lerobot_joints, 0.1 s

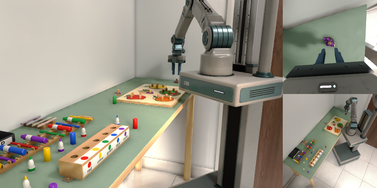R joints 114 56 4 79 -5 46 43, -163 -568 69, 0 0 -100, -48 88 0, 30. Torso joints 536. Base. Camera 982 878 369, -50 -83 -24, -86 51 1
{"j1.pos": 114.2, "j2.pos": 55.5, "j3.pos": 4.4, "j4.pos": 79.0, "j5.pos": -4.9, "j6.pos": 45.9, "j7.pos": 43.4, "grip.pos": 27, "t1.pos": 535.7, "forward.pos": 0.0, "left.pos": 0.0, "turn_left.pos": 0.0}

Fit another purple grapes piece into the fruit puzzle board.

{"j1.pos": 114.4, "j2.pos": 58.2, "j3.pos": 3.5, "j4.pos": 75.6, "j5.pos": -4.2, "j6.pos": 46.1, "j7.pos": 44.7, "grip.pos": 27, "t1.pos": 535.7, "forward.pos": 0.0, "left.pos": 0.0, "turn_left.pos": 0.0}
